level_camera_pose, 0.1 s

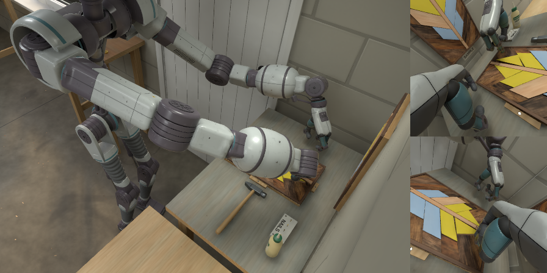R 396 970 699, 0 100 0, 65 0 76, 0, tips 31 55 102, 25 64 155, 9 54 93. L 503 973 892, 0 100 0, -35 0 94, 28, tips 24 -25 133, 25 -92 135, 9 -54 93. Base. Camera 1897, 2 73 69, 100 -3 0
R599743425500600500565500576000t500500500i500500500m500500500 L626743473500600500465500594028t500500500i500500500m500500500 B500500500

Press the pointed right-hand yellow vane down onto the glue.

R598746423t499499498i500495499
